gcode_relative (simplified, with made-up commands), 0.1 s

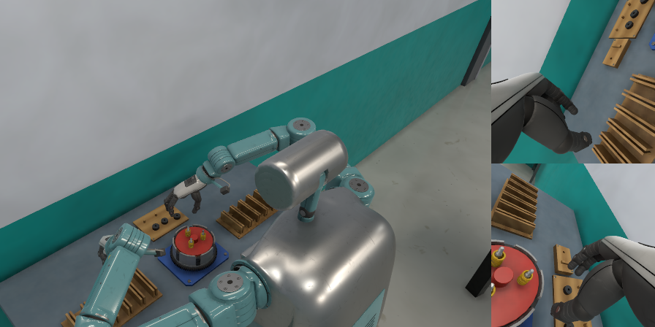R 510 9 144, 4 6 -100, 53 84 8, 57, tips 15 12 124, 24 84 125, 6 84 125. L 429 333 203, 7 26 -96, -97 25 0, 21, tips 15 -22 125, 15 -72 126, 6 -43 74. Base. Camera -261 653 1142, 50 -61 -62, -72 -69 9

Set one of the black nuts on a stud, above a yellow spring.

T1 G91 G1 X9.2 Y-4.6 Z-6.4 A-0.4 B0.3 C-1.8 S38.2
T1 M100 (thumb) 0.0 2.1 0.0
T1 M100 (index) 0.0 -3.9 0.0
T1 M100 (middle) 0.0 -3.7 0.0
